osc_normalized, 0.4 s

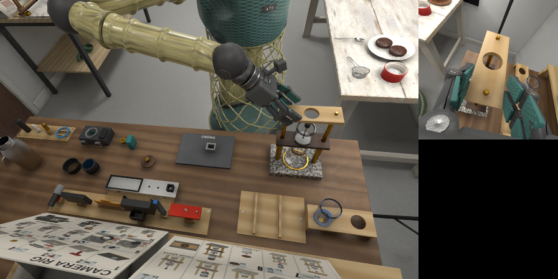R 703 -170 299, 33 65 -69, 89 -45 1, 57. Camera 1103 -476 846, -57 9 -81, 30 95 -11

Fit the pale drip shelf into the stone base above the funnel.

[0.000, -0.001, -0.028, -0.005, 0.003, 0.000, 0.15]
